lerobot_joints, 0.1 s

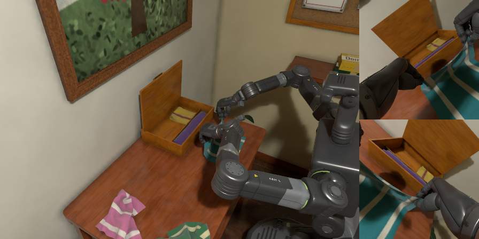R joints 115 54 -103 110 65 -60 59, 568 -211 105, 7 4 -100, 99 11 8, 0, tips 14 39 125, 22 50 126, 4 49 126, -13 47 122, -27 48 109. L joints 116 28 -104 109 52 -58 86, 559 -4 120, 19 -19 -96, -95 22 -23, 0, tips 10 -43 125, 19 -48 125, 3 -50 127, -12 -47 122, -28 -49 109. Torso joints 182. Camera 237 894 982, 37 -69 -62, -88 -47 0
{"right_j1.pos": 115.2, "right_j2.pos": 54.3, "right_j3.pos": -103.0, "right_j4.pos": 109.8, "right_j5.pos": 65.1, "right_j6.pos": -59.7, "right_j7.pos": 58.8, "right_grip.pos": 0, "right_thumb_x.pos": 13.9, "right_thumb_y.pos": 38.6, "right_thumb_z.pos": 124.8, "right_index_x.pos": 21.6, "right_index_y.pos": 50.2, "right_index_z.pos": 125.6, "right_middle_x.pos": 4.1, "right_middle_y.pos": 48.8, "right_middle_z.pos": 126.0, "right_ring_x.pos": -12.8, "right_ring_y.pos": 46.8, "right_ring_z.pos": 122.0, "right_little_x.pos": -27.1, "right_little_y.pos": 48.5, "right_little_z.pos": 109.2, "left_j1.pos": 115.8, "left_j2.pos": 28.0, "left_j3.pos": -103.8, "left_j4.pos": 108.9, "left_j5.pos": 52.1, "left_j6.pos": -57.7, "left_j7.pos": 86.1, "left_grip.pos": 0, "left_thumb_x.pos": 10.3, "left_thumb_y.pos": -43.5, "left_thumb_z.pos": 124.6, "left_index_x.pos": 18.9, "left_index_y.pos": -47.8, "left_index_z.pos": 124.7, "left_middle_x.pos": 3.3, "left_middle_y.pos": -50.0, "left_middle_z.pos": 127.3, "left_ring_x.pos": -12.2, "left_ring_y.pos": -47.0, "left_ring_z.pos": 121.9, "left_little_x.pos": -27.6, "left_little_y.pos": -48.7, "left_little_z.pos": 109.3, "t1.pos": 182.2}

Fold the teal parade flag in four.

{"right_j1.pos": 115.5, "right_j2.pos": 57.7, "right_j3.pos": -103.7, "right_j4.pos": 114.9, "right_j5.pos": 62.5, "right_j6.pos": -58.3, "right_j7.pos": 61.0, "right_grip.pos": 0, "right_thumb_x.pos": 16.5, "right_thumb_y.pos": 58.9, "right_thumb_z.pos": 117.2, "right_index_x.pos": 19.7, "right_index_y.pos": 38.9, "right_index_z.pos": 120.9, "right_middle_x.pos": 4.5, "right_middle_y.pos": 42.5, "right_middle_z.pos": 122.6, "right_ring_x.pos": -12.8, "right_ring_y.pos": 46.7, "right_ring_z.pos": 122.0, "right_little_x.pos": -27.5, "right_little_y.pos": 49.1, "right_little_z.pos": 109.1, "left_j1.pos": 116.0, "left_j2.pos": 28.8, "left_j3.pos": -103.7, "left_j4.pos": 113.2, "left_j5.pos": 50.8, "left_j6.pos": -60.1, "left_j7.pos": 89.1, "left_grip.pos": 0, "left_thumb_x.pos": 17.7, "left_thumb_y.pos": -67.8, "left_thumb_z.pos": 114.6, "left_index_x.pos": 19.6, "left_index_y.pos": -35.1, "left_index_z.pos": 118.6, "left_middle_x.pos": 4.7, "left_middle_y.pos": -40.6, "left_middle_z.pos": 122.4, "left_ring_x.pos": -12.2, "left_ring_y.pos": -47.0, "left_ring_z.pos": 121.9, "left_little_x.pos": -27.0, "left_little_y.pos": -49.0, "left_little_z.pos": 109.2, "t1.pos": 182.5}
